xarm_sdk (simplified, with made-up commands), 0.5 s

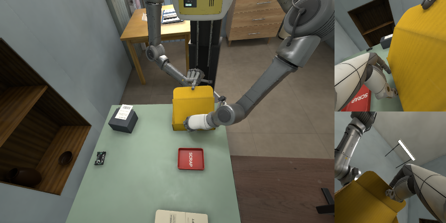R 485 54 200, 100 5 -4, 4 1 100, 0, tips 18 45 133, 18 59 135, 7 48 68, -11 46 61. L 603 86 61, -22 -16 -96, -31 95 -9, 32, tips 13 -18 134, 16 -84 135, 7 -47 80, -11 -44 71. Base. Camera 988 182 715, -53 -31 -79, -33 93 -14
right.set_servo_cartesian([484.8, 54.1, 199.7, 92.1, 0.2, 92.7])
right.set_gripper_position(0)
right.move_thumb(17.7, 45.3, 133.4)
right.move_index(18.1, 59.0, 135.1)
right.move_middle(7.1, 48.2, 68.1)
right.move_ring(-10.9, 45.8, 60.5)
left.set_servo_cartesian([602.7, 86.0, 61.1, -174.7, -15.1, -163.3])
left.set_gripper_position(262)
left.move_thumb(13.1, -17.6, 134.3)
left.move_index(16.2, -83.9, 135.3)
left.move_middle(6.8, -47.5, 80.0)
left.move_ring(-10.8, -43.6, 71.0)
base.move(0.0, 0.0, 0.0)

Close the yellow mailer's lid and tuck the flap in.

right.set_servo_cartesian([470.3, 50.8, 174.0, 96.1, 1.3, 92.4])
right.move_thumb(20.7, 75.3, 118.5)
right.move_index(23.7, 28.3, 118.4)
right.move_middle(7.0, 48.1, 67.8)
right.move_ring(-10.9, 45.8, 60.4)
left.set_servo_cartesian([602.4, 86.0, 61.0, -174.7, -15.1, -163.3])
left.set_gripper_position(260)
left.move_thumb(13.1, -17.6, 133.3)
left.move_index(16.2, -84.0, 135.3)
left.move_middle(6.9, -47.4, 79.3)
left.move_ring(-10.8, -43.6, 71.1)
base.move(-0.1, 0.0, 0.0)
